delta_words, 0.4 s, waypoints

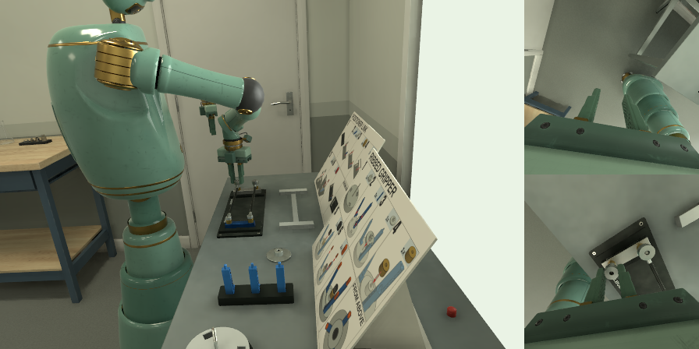R -124 443 1220, 1 100 0, 93 -1 -37, 22. L -246 335 1581, 0 100 0, 26 0 -97, 40. Base. Camera 508, -3 33 94, 100 8 0

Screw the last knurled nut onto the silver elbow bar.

R down 3 cw 35 close 22 L near 1 tipaway 0 B500500500
